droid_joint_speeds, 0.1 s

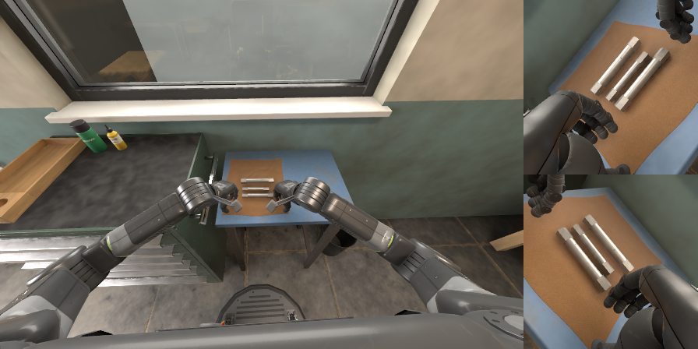R joints 28 33 -49 120 21 -81 40, 410 -96 40, 1 1 -100, 95 31 1, 40, tips 15 19 124, 21 73 125, 4 75 125, -12 75 121, -28 77 109. L joints 34 36 -53 119 26 -77 40, 416 94 41, 0 0 -100, -93 38 0, 40, tips 15 -19 124, 21 -74 125, 4 -74 125, -12 -75 122, -27 -77 109. Torso joints 362. Base. Head -3 49. Camera 71 -5 599, 65 -3 -76, -5 -100 0

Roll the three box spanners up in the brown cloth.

[0.00, 0.00, 0.00, 0.00, 0.00, 0.00, 0.00, 0.60, 0.000, -0.042, 0.017, 0.000, 0.030, -0.002, 0.000, 0.000, 0.000, 0.000, 0.000, 0.000, 0.000, 0.000, 0.000, 0.00, 0.00, 0.00, 0.00, 0.00, 0.00, 0.00, 0.59, 0.000, 0.000, 0.000, 0.000, 0.000, 0.000, 0.000, 0.000, 0.000, 0.000, 0.000, 0.000, 0.000, 0.000, 0.000, 0.000, 0.000, 0.000, 0.00, 0.00, 0.00]
